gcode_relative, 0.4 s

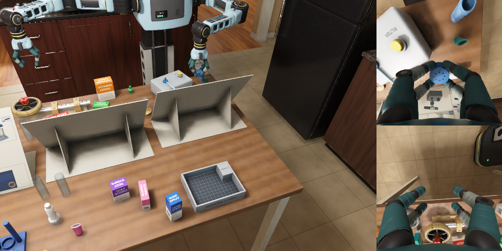R 127 -746 1023, 0 0 -100, 13 99 0, 50, tips 19 -33 131, 19 33 131, -19 33 131, -19 -33 131. L 459 33 990, 1 0 -100, 28 96 0, 10, tips 19 13 130, 19 -14 130, -19 -14 130, -19 15 130. Base. Camera 1576 -543 1731, -68 32 -66, 40 91 3

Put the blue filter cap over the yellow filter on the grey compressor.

T1 G91 G1 X0.0 Y0.0 Z0.0 A0.0 B0.0 C0.0 S50.4
T2 G91 G1 X-38.9 Y-61.7 Z2.6 A0.3 B-0.1 C-10.8 S0.0
